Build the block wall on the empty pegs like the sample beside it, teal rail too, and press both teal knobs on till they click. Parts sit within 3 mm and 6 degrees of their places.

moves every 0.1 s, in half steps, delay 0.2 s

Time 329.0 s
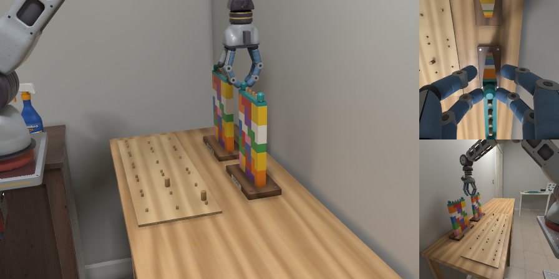C521 R519572544500600500596500528030t518477647i518523647m482516648r482485647e429484531

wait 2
Rm500502500r500498500
hold
Rm500502500
Rm500502500r500498500
hold
Rm500502500r500498500
Rr500498499
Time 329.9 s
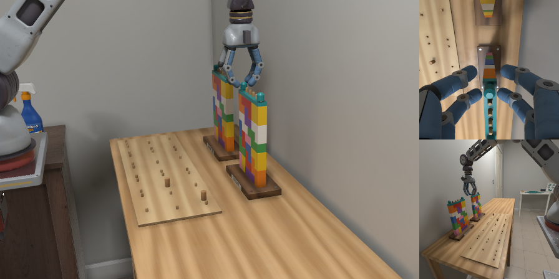C521 R519572544500600500596500528030t518477647i518523647m482520648r482480647e429484531

Rm500502499
Rr500498500
Rm500502499r500498500
R500490500t500498500i500502500m500504500r500496500
R500470498t500494500i500506500m500507500r500493500
R487456490t500491500i500509500m500509500r500490500
R462452475t500490500i500511500m500511500r500489500
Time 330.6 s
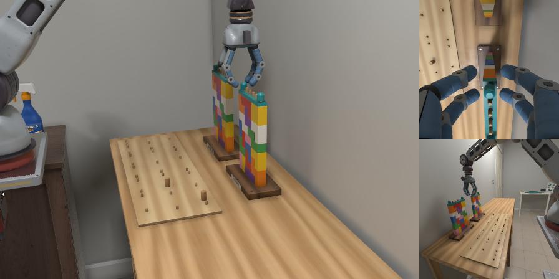C521 R520570544500600500596500528035t518475647i518525647m482525647r482475647e429484531

R440470459t500489500i500511500m500511500r500489500
R427502451t500489500i500511500m500511500r500489500
R425532449t500489500i500511500m500511500r500488500
R427546449t500491500i500510500m500510500r500490500
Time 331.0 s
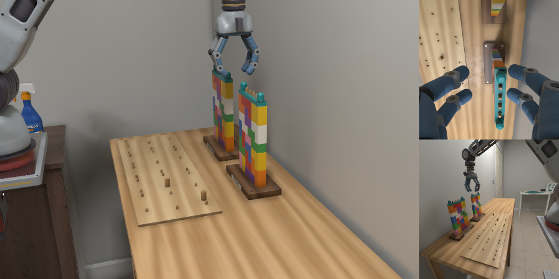C521 R511564538500600500596500528058t518463647i518536647m482536647r482464647e419476527

R431556453
R440566455
R455578464
R477590475
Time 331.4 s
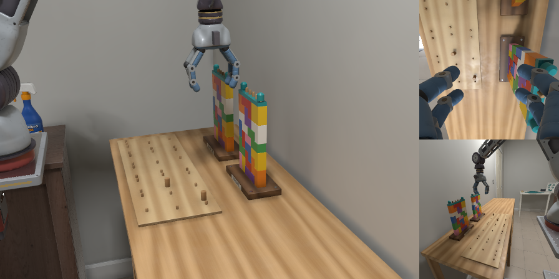C521 R496575527500600500596500528079t518452647i518547647m482547647r482453647e411471523

R494586489
R506566497
R508540501
R506518501
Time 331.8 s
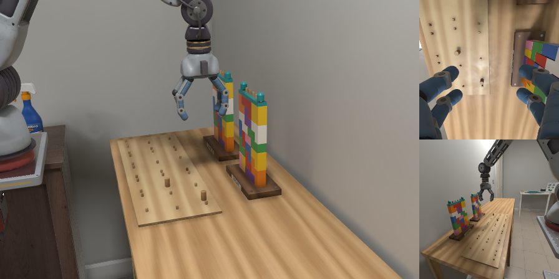C521 R493591524499600500596500528080t518452647i518548647m482548647r482452647e416474522

hold
hold
R500492482
R501482458
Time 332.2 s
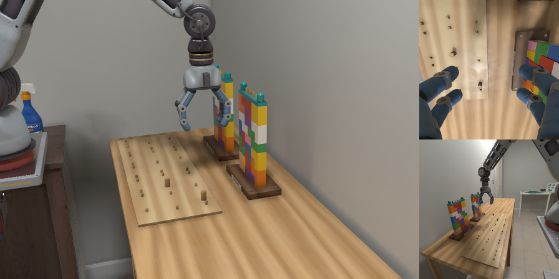C521 R494593524500600500596500528080t518452647i518548647m482548647r482452647e418475522

R503470427
R502462409
R503458397
R503458399
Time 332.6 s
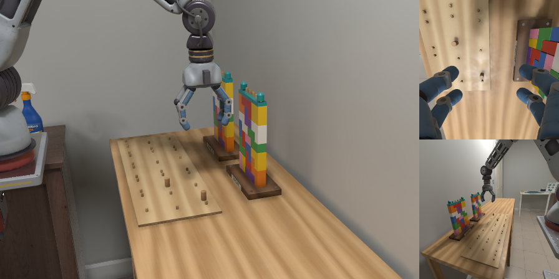C521 R494588511500600500596500528080t518452647i518548647m482548647r482452647e415474517

R502468419
R501476443
R500488472
R500494488
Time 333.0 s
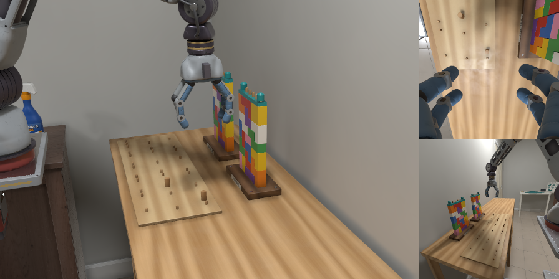C521 R494582495500600500596500528080t518452647i518548647m482548647r482452647e413473511

hold
hold
hold
hold
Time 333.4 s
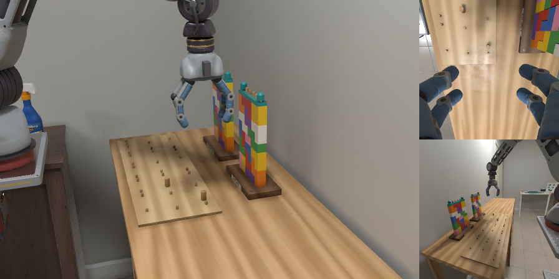C521 R494581493500600500596500528080t518452647i518548647m482548647r482452647e413473510

hold
hold
hold
hold
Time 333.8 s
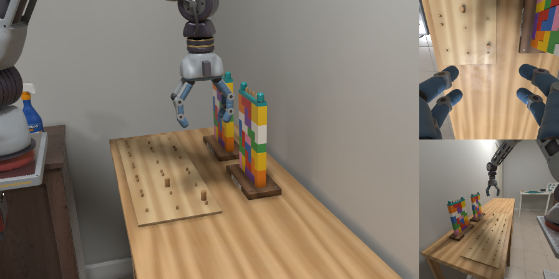C521 R494581493500600500596500528080t518452647i518548647m482548647r482452647e413473510

hold
hold
hold
hold
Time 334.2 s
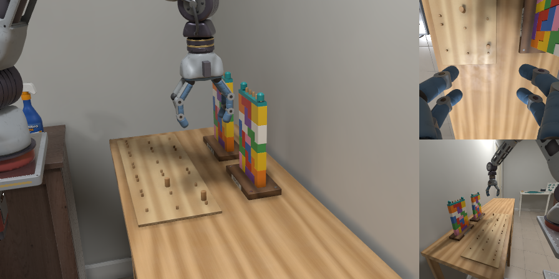C521 R494581493500600500596500528080t518452647i518548647m482548647r482452647e413473510

done
